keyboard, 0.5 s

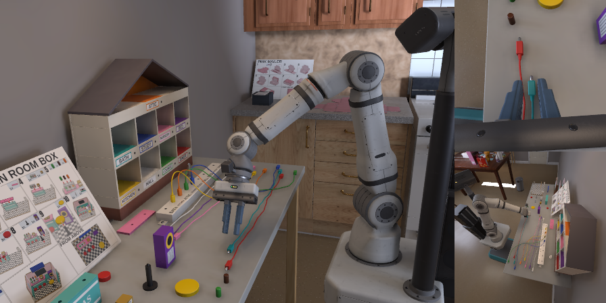R -7 505 911, -16 82 -55, -96 0 29, 19. Base. Camera 562, -1 31 95, 100 3 0

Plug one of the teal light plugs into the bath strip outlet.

> f33 e1
